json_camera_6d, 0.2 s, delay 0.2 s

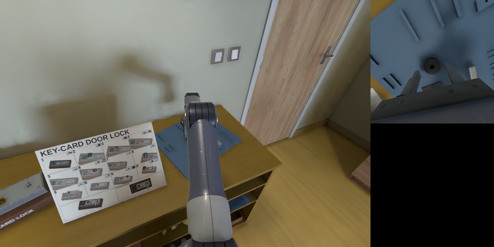R 33 56 1011, -1 78 63, 89 -28 35, 64. Base. Camera 734, 0 -77 -64
{"arm": {"position": [0.033, 0.056, 1.011], "rotation": [-0.452, -0.563, 0.692, 0.892, -0.280, 0.354], "gripper": 0.064}, "base": [0.000, 0.000, 0.000]}

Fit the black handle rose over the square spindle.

{"arm": {"position": [0.030, 0.057, 1.010], "rotation": [-0.453, -0.563, 0.691, 0.891, -0.282, 0.355], "gripper": 0.064}, "base": [0.000, 0.000, 0.000]}
